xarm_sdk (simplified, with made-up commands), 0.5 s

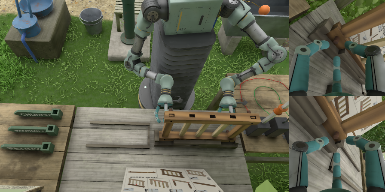R 524 -193 821, 94 -21 -28, -5 -87 49, 43, tips 0 -29 146, 27 16 147, -25 14 147. L 580 167 822, 93 -24 -29, 27 -11 96, 40, tips 0 28 147, 24 -14 147, -24 -14 147. Base. Camera 948 -395 1849, -50 9 -86, 13 99 3
right.set_servo_cartesian([523.9, -193.4, 821.5, 119.8, -55.8, 51.9])
right.set_gripper_position(258)
right.move_thumb(0.0, -29.1, 146.4)
right.move_index(26.7, 15.5, 146.8)
right.move_middle(-24.9, 14.4, 146.6)
left.set_servo_cartesian([580.0, 166.8, 821.9, 106.8, -1.8, 74.6])
left.set_gripper_position(239)
left.move_thumb(0.0, 28.1, 146.8)
left.move_index(24.3, -13.7, 146.7)
left.move_middle(-24.2, -14.0, 146.5)
base.move(0.0, 0.0, 0.0)

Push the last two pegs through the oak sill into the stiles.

right.set_servo_cartesian([474.2, -202.3, 873.5, 136.3, -48.6, 38.8])
right.set_gripper_position(353)
right.move_thumb(0.0, -38.1, 146.4)
right.move_index(32.5, 19.3, 146.7)
right.move_middle(-32.6, 19.0, 146.7)
left.set_servo_cartesian([535.8, 190.4, 873.8, 119.1, -0.5, 74.5])
left.set_gripper_position(353)
left.move_thumb(0.0, 38.2, 146.9)
left.move_index(32.9, -19.4, 146.7)
left.move_middle(-32.9, -18.7, 146.6)
base.move(-0.1, 0.1, 0.0)
